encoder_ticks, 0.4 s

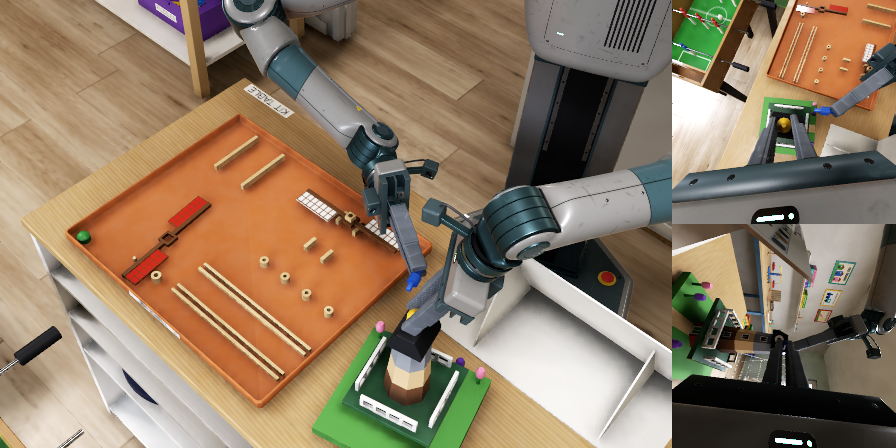R joints 67 59 -96 122 -46 -35 28, 662 -154 1047, 81 58 -2, 4 -2 100, 7. L joints 91 -1 -80 47 -82 78 144, 768 -124 1077, 5 -40 -91, -99 -13 1, 25. Torso joints 745. Base. Camera 1408 10 2042, -60 -24 -77, -38 93 1
2805,2717,952,3440,1525,1653,2363,7,3086,2042,1133,2577,1120,2939,3682,25,745,0,0,2048

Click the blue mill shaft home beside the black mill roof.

2808,2655,938,3420,1530,1609,2328,0,3087,2041,1134,2576,1121,2939,3682,14,744,0,0,2048
